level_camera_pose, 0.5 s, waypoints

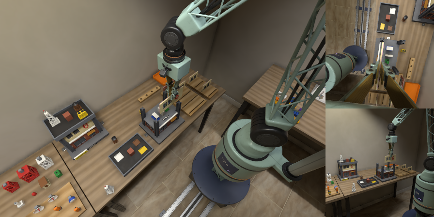R 52 632 558, 2 100 2, -70 0 71, 5. Base. Camera 930, 1 80 60, 100 -1 0
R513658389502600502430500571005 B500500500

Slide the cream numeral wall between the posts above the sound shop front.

R509665385500600500430500571000
